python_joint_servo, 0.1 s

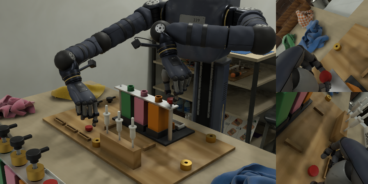R joints 70 15 -59 44 90 -73 -61, 674 -79 854, 0 0 -100, 18 98 0, 35, tips 15 12 125, 15 81 125, 6 44 74, -10 40 66, -22 39 59. L joints 90 32 -87 98 59 -115 123, 565 193 963, 1 0 -100, -43 -90 0, 11, tips 15 -28 124, 16 -62 125, 6 -45 63, -11 -43 56, -22 -42 51. Torso joints 646. Base. Camera 1445 732 1371, -74 -57 -35, -61 79 0
right.servo_j([1.222, 0.256, -1.033, 0.768, 1.574, -1.267, -1.056])
right.gripper.move(0.035)
right.move_thumb(0.015, 0.012, 0.125)
right.move_index(0.015, 0.081, 0.125)
right.move_middle(0.006, 0.044, 0.074)
right.move_ring(-0.010, 0.040, 0.066)
right.move_little(-0.022, 0.039, 0.059)
left.servo_j([1.563, 0.550, -1.524, 1.708, 1.033, -2.008, 2.151])
left.gripper.move(0.011)
left.move_thumb(0.015, -0.028, 0.124)
left.move_index(0.016, -0.062, 0.125)
left.move_middle(0.006, -0.045, 0.063)
left.move_ring(-0.011, -0.043, 0.056)
left.move_little(-0.022, -0.042, 0.051)
torso.move(0.646)
base.move(0.000, 0.000, 0.000)

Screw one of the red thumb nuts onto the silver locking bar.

right.servo_j([1.218, 0.254, -1.037, 0.762, 1.576, -1.261, -1.063])
right.move_thumb(0.015, 0.011, 0.124)
right.move_little(-0.021, 0.039, 0.059)
left.servo_j([1.576, 0.551, -1.562, 1.711, 1.047, -1.981, 2.169])
left.gripper.move(0.000)
left.move_thumb(0.020, -0.066, 0.107)
left.move_index(0.023, -0.026, 0.106)
left.move_ring(-0.011, -0.043, 0.055)
torso.move(0.650)
